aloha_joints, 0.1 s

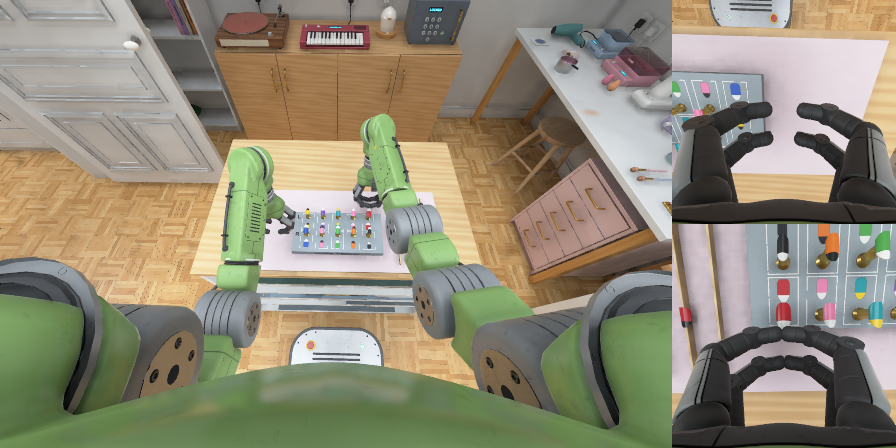R joints -10 36 20 40 120 152 37, 558 -101 66, -32 0 -95, 0 100 0, 0, tips 19 -8 130, 18 5 130, -18 6 131, -18 -6 131. L joints -1 -29 82 57 117 152 28, 436 193 111, -8 0 -100, 0 100 0, 23, tips 18 20 131, 18 -20 131, -18 -19 131, -18 20 131. Torso joints 746. Base. Camera 100 2 755, 48 1 -88, 2 -100 0
[-0.012, -0.512, 1.437, 0.994, 2.042, 2.648, 0.483, 0.18, 0.018, 0.020, 0.131, 0.018, -0.020, 0.131, -0.018, -0.019, 0.131, -0.018, 0.020, 0.131, -0.171, 0.624, 0.349, 0.698, 2.100, 2.645, 0.654, 0.00, 0.019, -0.008, 0.130, 0.018, 0.005, 0.130, -0.018, 0.006, 0.131, -0.018, -0.006, 0.131, 0.746, 0.000, 0.000, 0.000]

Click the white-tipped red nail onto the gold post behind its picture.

[-0.012, -0.513, 1.437, 0.994, 2.042, 2.648, 0.483, 0.19, 0.018, 0.020, 0.130, 0.018, -0.020, 0.130, -0.018, -0.020, 0.131, -0.018, 0.020, 0.131, -0.172, 0.619, 0.330, 0.715, 2.118, 2.625, 0.672, 0.00, 0.018, -0.006, 0.130, 0.018, 0.002, 0.129, -0.018, 0.003, 0.129, -0.018, -0.003, 0.129, 0.746, 0.000, 0.000, 0.000]
